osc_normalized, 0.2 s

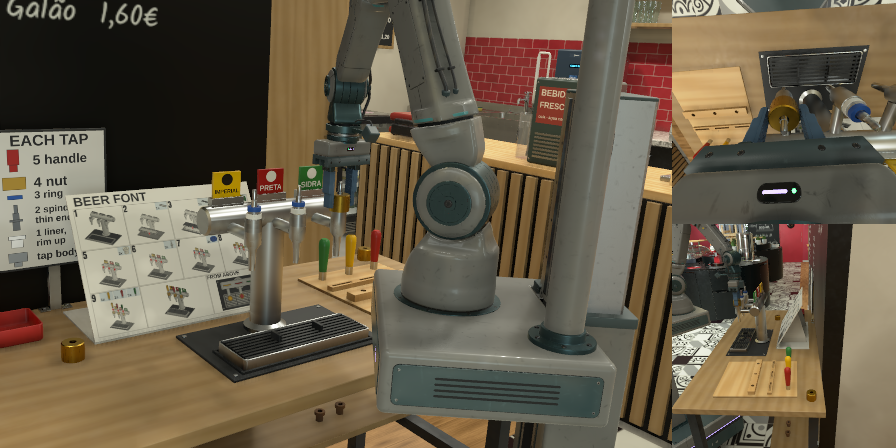R 242 -325 290, 0 0 -100, 74 67 0, 43. Base. Camera 227 1037 581, 1 -97 -24, -100 -3 6

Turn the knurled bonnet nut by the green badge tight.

[0.002, -0.001, -0.001, -0.013, -0.005, 0.261, -0.01, -0.001, 0.000, -0.002]
